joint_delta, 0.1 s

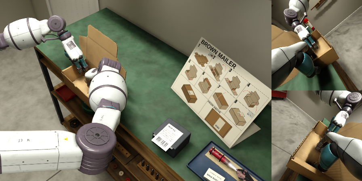R joints 90 35 -87 84 101 -50 -52, 739 -27 864, 7 1 -100, 1 100 1, 56, tips 21 20 153, 30 97 155, 6 96 155. L joints 65 34 -42 82 86 -77 -66, 756 147 884, 10 -8 -99, 3 100 -7, 17, tips 22 -41 152, 30 -79 155, 5 -79 154. Torso joints 501. Base. Camera 243 -848 1866, 46 50 -73, 73 -69 -1

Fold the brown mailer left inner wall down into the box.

R499496493496491500503502t500499500i501503501m500500500 L492499516488525503479483t501483494i499520494m500505498 B500500500
